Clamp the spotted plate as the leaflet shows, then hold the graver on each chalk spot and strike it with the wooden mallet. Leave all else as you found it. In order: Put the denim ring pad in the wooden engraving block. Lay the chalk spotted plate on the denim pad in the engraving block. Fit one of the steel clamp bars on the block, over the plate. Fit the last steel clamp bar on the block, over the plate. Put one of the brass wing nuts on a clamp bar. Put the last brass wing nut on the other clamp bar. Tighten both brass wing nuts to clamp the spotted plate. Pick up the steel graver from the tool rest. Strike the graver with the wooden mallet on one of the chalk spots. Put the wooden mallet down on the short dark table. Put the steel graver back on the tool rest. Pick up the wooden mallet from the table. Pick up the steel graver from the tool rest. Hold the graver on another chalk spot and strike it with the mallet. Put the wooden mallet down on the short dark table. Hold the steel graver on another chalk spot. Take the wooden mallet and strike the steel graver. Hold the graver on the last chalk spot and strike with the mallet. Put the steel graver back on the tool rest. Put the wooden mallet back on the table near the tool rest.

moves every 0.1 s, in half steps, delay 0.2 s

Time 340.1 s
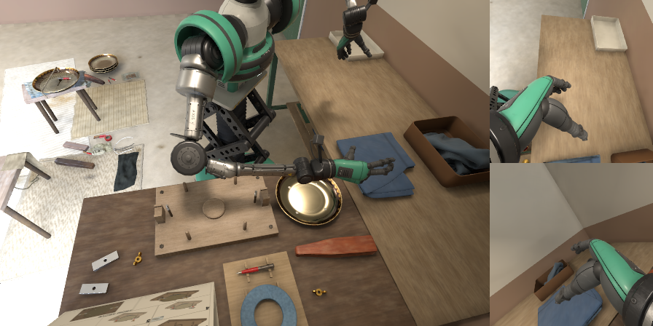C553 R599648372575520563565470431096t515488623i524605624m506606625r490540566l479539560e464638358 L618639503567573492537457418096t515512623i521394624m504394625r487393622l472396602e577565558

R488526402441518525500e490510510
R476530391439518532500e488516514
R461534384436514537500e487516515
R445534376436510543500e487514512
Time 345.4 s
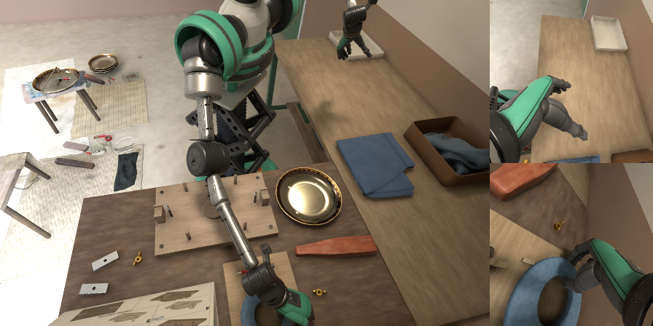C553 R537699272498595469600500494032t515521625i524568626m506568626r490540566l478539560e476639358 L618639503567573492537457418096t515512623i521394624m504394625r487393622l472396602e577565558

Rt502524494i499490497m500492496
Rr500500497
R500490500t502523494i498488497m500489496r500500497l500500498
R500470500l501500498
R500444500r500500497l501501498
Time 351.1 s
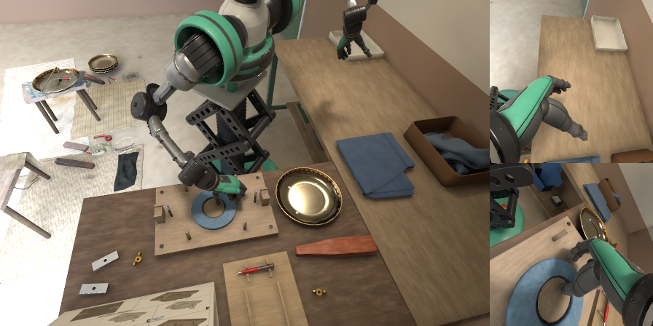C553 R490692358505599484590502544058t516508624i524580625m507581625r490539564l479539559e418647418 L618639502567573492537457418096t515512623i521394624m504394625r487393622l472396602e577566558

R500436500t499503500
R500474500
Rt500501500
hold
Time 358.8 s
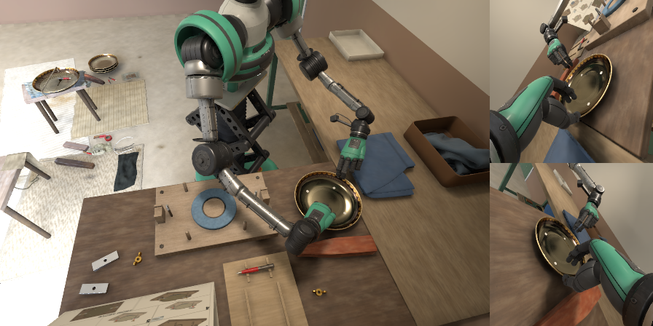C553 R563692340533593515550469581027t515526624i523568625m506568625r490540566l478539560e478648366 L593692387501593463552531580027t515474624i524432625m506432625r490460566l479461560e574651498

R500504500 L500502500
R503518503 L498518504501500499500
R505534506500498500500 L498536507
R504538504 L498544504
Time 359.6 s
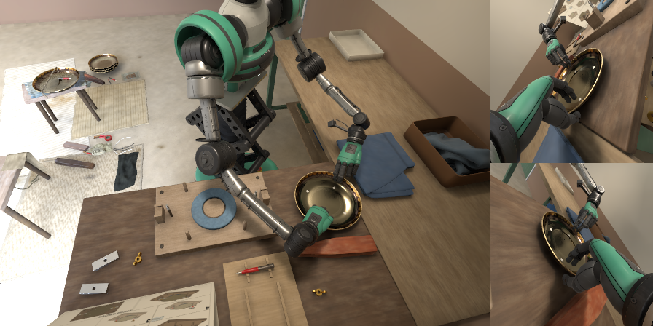C553 R564701340533593515549469581027t515526624i523568625m506568625r490540566l478539560e481648368 L593701388501593464552530580027t515474624i524432625m506432625r490460566l479461560e572653497

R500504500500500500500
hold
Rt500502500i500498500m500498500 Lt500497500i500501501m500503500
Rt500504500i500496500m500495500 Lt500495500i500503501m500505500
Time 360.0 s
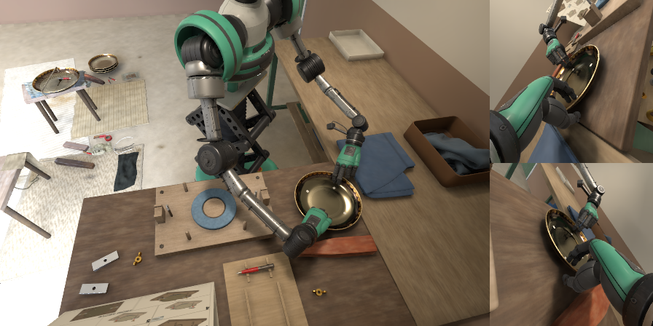C553 R564703340533593515549469581027t515526624i523568625m506568625r490540566l478539560e482649368 L593703388501593464552531580027t515474624i524432625m506432625r490460566l479461560e571653496

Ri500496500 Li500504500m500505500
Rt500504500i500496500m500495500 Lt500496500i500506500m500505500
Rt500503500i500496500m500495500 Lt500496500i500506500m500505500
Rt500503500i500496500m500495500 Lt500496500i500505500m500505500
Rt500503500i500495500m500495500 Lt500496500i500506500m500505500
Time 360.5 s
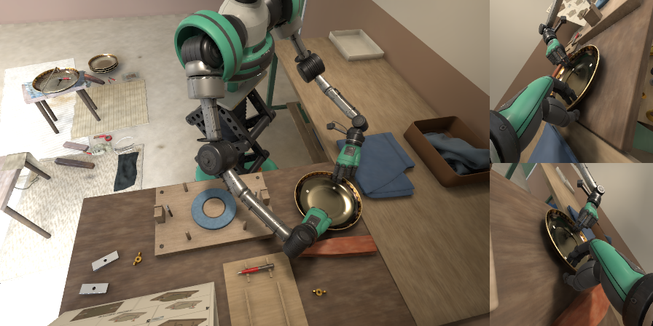C553 R564703340533593515549469581018t515530624i523564625m506563625r490540566l478539560e482649368 L593703388501593464552530580017t515469624i524436626m506437625r490460566l479461560e571653496

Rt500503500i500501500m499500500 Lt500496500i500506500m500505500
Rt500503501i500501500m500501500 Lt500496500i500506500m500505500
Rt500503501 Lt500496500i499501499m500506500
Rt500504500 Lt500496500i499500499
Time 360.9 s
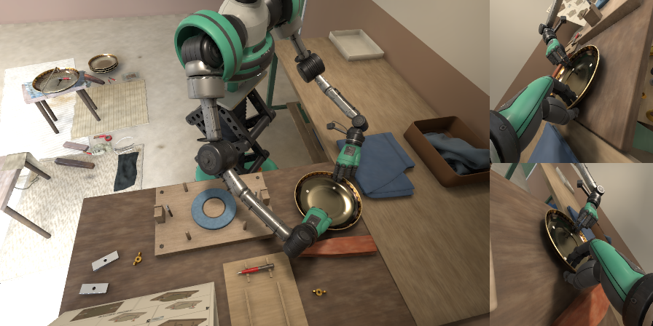C553 R564703340533593515549469581011t515534624i524561626m506559626r490540566l478539560e482649368 L593703388501593464552531580007t515465624i524442626m506443626r490460566l479461560e571653496

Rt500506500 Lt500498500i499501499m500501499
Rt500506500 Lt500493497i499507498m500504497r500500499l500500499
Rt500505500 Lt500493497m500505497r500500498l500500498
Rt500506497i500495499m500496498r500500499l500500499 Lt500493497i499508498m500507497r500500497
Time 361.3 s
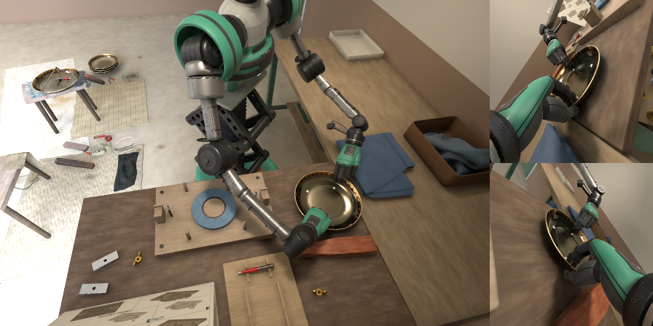C553 R564703340533593515549469581009t515538625i524562626m506561626r490540566l478539560e482649368 L593703388501593463552531580002t516462625i523444626m506446627r490460566l479461560e571653496

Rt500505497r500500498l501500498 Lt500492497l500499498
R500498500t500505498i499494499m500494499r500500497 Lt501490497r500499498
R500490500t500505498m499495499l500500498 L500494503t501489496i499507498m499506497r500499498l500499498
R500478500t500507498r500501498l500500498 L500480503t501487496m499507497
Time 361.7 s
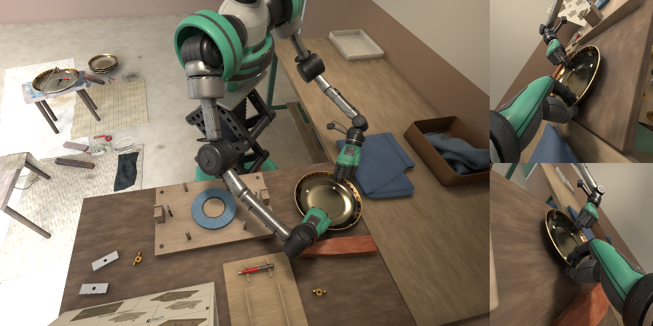C553 R564703340534593515549469581002t516543624i524561626m507560625r490540566l479539559e482649368 L593703388501593463552531580000t515462624i524446626m507446626r490460564l479461557e571653496

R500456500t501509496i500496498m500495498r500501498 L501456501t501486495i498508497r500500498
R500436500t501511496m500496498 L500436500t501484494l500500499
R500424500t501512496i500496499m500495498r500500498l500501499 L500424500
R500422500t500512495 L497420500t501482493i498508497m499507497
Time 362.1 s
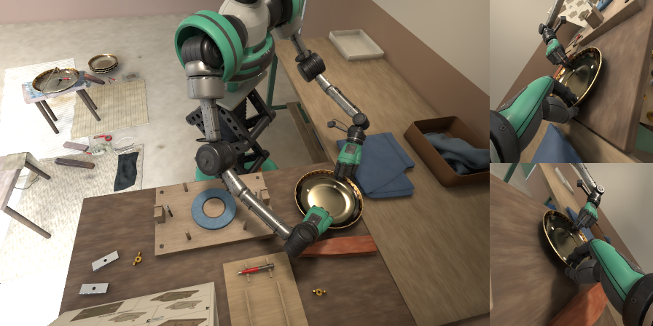C553 R564699340533593515549469581000t516543624i523558625m506557625r490541563l479539557e480649367 L593699388501593464552530580000t516462624i524448626m506448625r490459562l479460556e572653498

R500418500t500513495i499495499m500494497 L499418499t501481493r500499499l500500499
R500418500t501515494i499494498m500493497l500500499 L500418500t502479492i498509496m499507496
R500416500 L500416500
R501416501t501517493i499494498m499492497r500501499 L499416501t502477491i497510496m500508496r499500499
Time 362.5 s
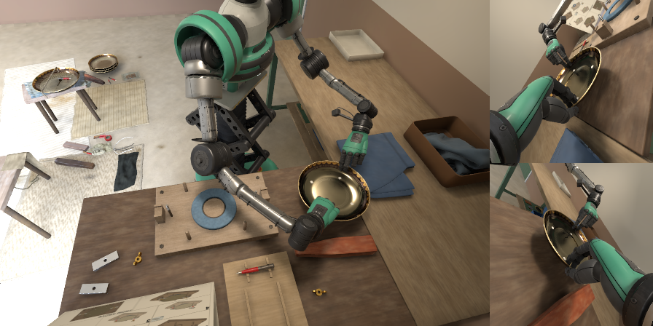C553 R564683340533593515549469581000t516543624i524557625m506557625r490541561l478540556e477647365 L593684388501593464552530580000t516462624i524448625m506448625r490459561l478460555e576650500

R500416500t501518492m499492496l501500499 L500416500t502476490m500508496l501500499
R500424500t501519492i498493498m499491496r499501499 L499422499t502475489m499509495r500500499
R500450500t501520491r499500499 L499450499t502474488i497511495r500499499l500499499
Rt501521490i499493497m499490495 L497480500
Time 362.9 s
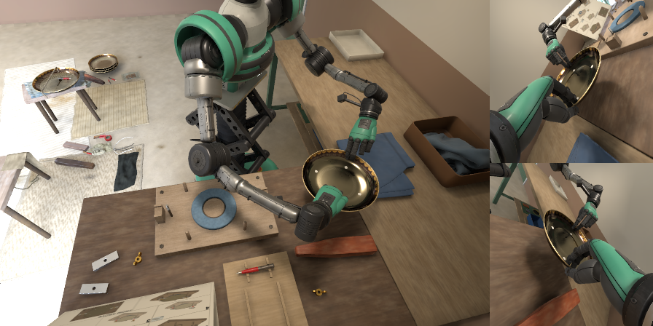C553 R564666340533593515549469581000t516543624i524557625m507557625r490541560l478540555e476644362 L593667388501593464552530580000t516462624i523448625m507448625r490458559l478460554e580646500

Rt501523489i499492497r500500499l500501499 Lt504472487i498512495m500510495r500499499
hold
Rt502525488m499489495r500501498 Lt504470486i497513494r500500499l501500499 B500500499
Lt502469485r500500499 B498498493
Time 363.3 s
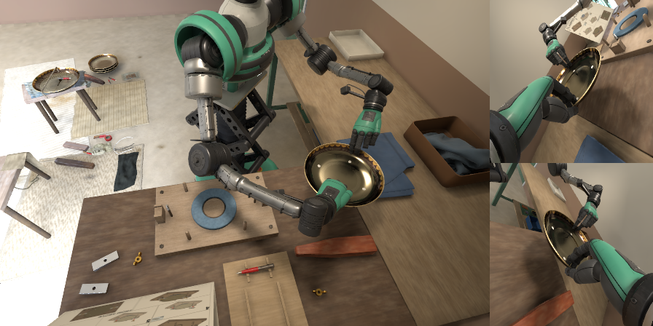C553 R564660340533593515549469581000t516543624i523556625m506557625r490541559l479540554e477642361 L593661388501593464552530580000t515462624i523449625m505449625r490458558l478459553e581644499

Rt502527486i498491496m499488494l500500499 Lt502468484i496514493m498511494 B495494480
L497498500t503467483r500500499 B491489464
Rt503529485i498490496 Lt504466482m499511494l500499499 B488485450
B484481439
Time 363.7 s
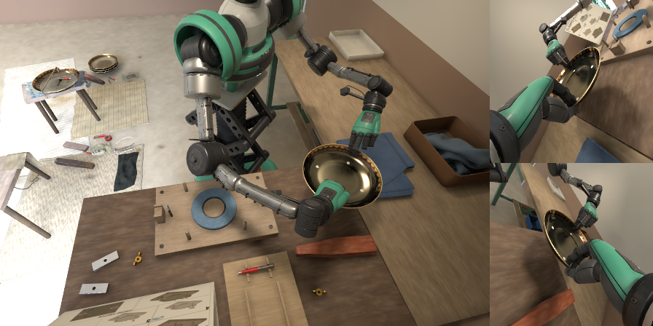C553 R560660338533593515551469580000t516543624i523556625m506556625r490542558l478541553e473642361 L591661386500593463554531578000t516462624i522450625m506449625r490458558l479459552e581645496

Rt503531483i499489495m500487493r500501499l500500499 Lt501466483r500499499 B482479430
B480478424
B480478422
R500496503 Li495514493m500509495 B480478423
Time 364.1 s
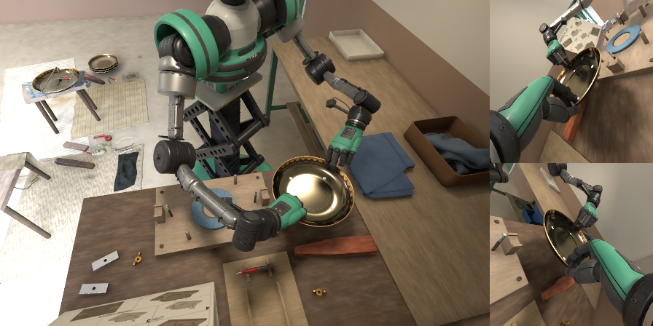C553 R529661326536593509563469571000t515543624i523556625m506556625r490542557l478541552e447642363 L566661368494593464566531569000t518462625i525450625m505450624r490457557l478458551e575645479

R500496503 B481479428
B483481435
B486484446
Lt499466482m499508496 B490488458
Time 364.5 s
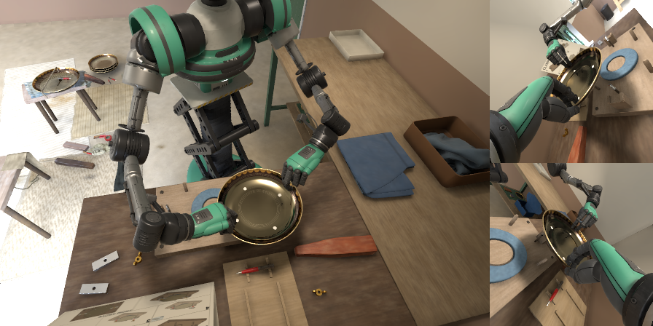C553 R485660318537593501577468555000t516543624i524555624m507556624r490543557l478541551e414642372 L531661351486593466579531553000t518463625i527450625m506450624r490457556l478458551e563645458

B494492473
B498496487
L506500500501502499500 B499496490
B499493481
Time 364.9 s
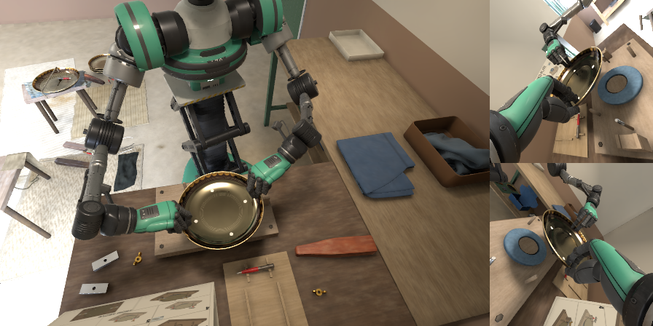C553 R459660319537593496583468545000t516543624i524555624m507556624r490543557l478541551e395642381 L508660345482593468585531542000t518463625i527450625m505451624r490457556l478458551e555645447

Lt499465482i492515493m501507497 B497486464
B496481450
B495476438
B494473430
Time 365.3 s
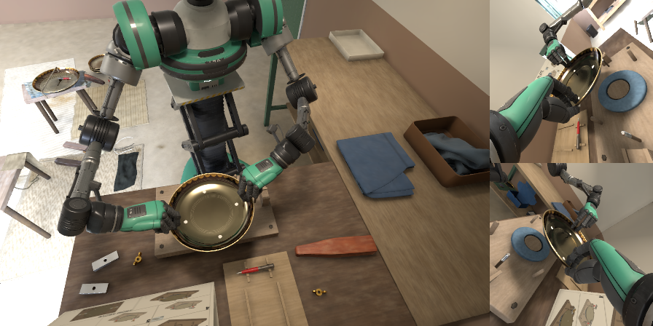C553 R450660318536593494586469541000t516543624i524555624m507556624r490543557l478541551e388642384 L501661342480593469587531537000t518463625i527450625m505450624r490457556l478458551e551644441

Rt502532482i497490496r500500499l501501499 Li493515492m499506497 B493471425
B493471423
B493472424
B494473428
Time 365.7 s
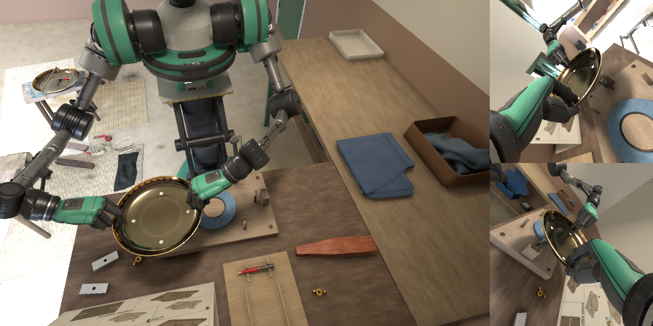C553 R410661321535593488592469524000t516543624i524555624m507556624r490543557l478541551e363642397 L465661334475593474593531520000t517463625i525450625m507450625r490457556l478458551e534644422

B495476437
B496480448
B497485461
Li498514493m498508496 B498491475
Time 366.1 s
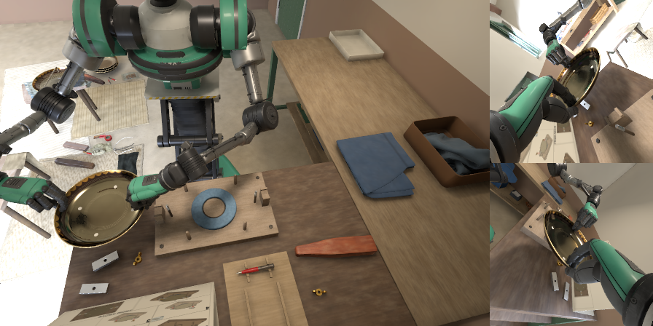C553 R370660332532593481595468505000t516543624i522555624m507556624r490543556l478542551e340642416 L427661334470593479595530500000t515462624i521450624m507449625r490457556l478458551e512644406

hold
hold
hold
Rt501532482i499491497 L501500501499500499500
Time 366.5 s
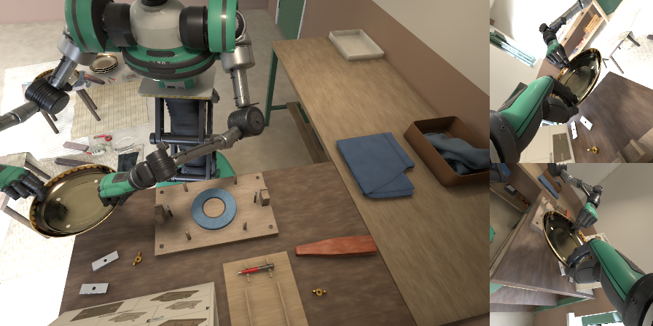C553 R356660339530593478595468497000t516543624i522555624m507556624r490543556l478542551e333642425 L412661336469593482595530493000t517463625i527450625m506450625r490457556l478458551e503644401

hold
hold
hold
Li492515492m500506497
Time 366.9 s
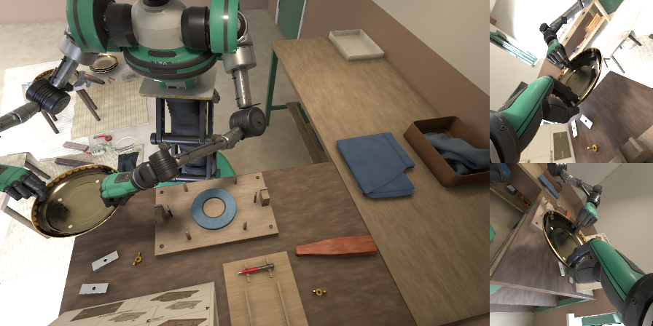C553 R357660338530593478595469497000t516543624i523555624m507556624r490543556l478542551e333642425 L413661336469593481595531494000t517463625i527450625m506450625r490457556l478458551e504645401

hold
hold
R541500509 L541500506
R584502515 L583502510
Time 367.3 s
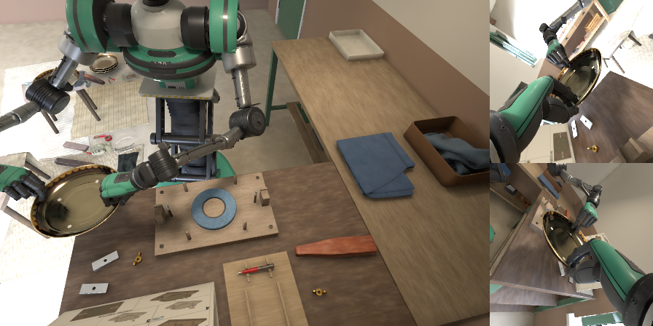C553 R357660338530593478595469497000t516543624i523555625m507556624r490543556l478542551e333642425 L413661336469593481595531494000t516462624i525450625m506449625r490457556l478458551e504645401

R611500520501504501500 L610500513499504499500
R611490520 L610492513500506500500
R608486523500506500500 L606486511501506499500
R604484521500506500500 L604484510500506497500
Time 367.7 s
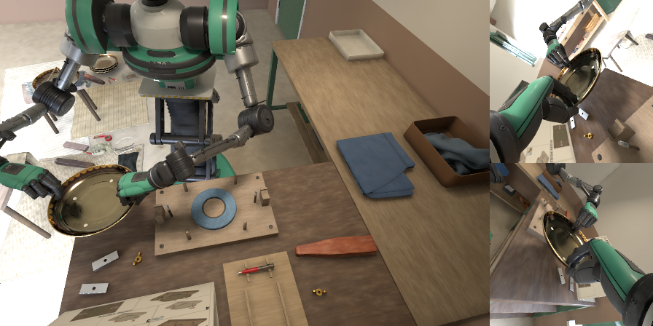C553 R370661341529593478595469496000t516543624i523555625m507556624r490543556l478542551e335647427 L426661338468593481595531493000t515462624i524450625m506449625r490457556l478458551e513646406

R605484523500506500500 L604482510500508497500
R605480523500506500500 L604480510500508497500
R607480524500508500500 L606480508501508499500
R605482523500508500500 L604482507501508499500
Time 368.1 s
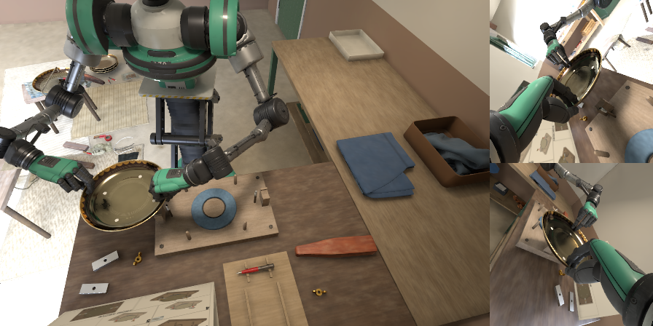C553 R391658345529593477595469492000t516543624i523555625m507556624r490543556l478542551e340652430 L447658340468593482594531489000t515462624i524450625m506449625r490457556l478458551e525644411

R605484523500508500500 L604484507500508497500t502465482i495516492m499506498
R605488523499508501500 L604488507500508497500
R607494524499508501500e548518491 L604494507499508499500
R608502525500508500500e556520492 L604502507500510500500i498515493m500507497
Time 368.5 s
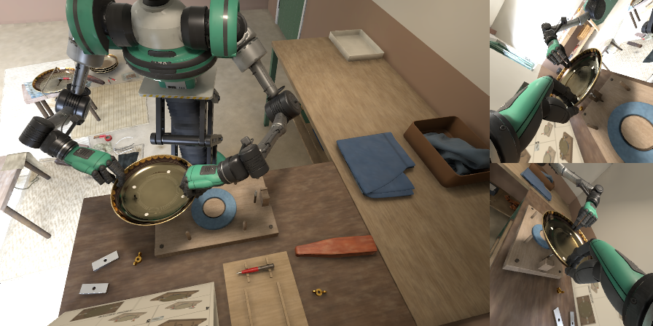C553 R413655349528593475594469487000t516543624i523555625m507556624r490543556l478542551e347655429 L469655341467593484594531484000t515462624i524450624m506449625r490457556l478458551e534640416

R605516525500508500500 L602516507501510499500
R598534524501508501500 L596532507500508497500
R584554520500506500500 L582556506500506497500t504465481i500514493
R567574517500506500500 L565576505500506497500
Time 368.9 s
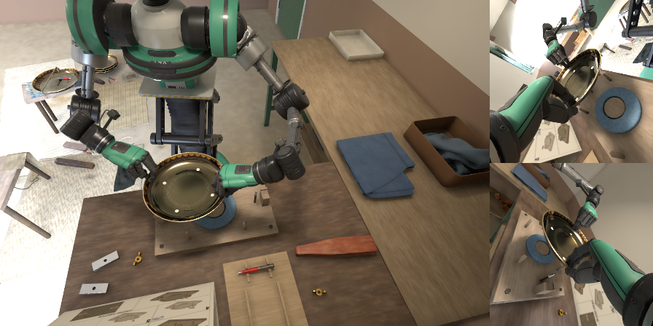C553 R434656354526593474593469482000t516543624i523555625m507556624r490543556l478542551e357659427 L490656343465593486592531478000t513462624i519451624m506449626r490457556l478458551e540636420

R543592512 L542592502
R524592505i499492497 L524594502
R507562502 L510564502i493516492
hold
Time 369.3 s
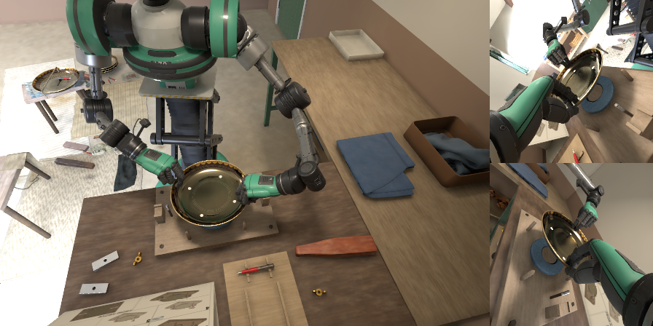C553 R449670357525593473592468478000t516543624i523555625m507556624r490543556l478542551e363663432 L504670343465593488592531475000t516462624i526450625m506449626r490457556l478458551e540637421

R499500501 L500502500
L499498501
R499498501500500503500 Li498515493m499508496
R500498500
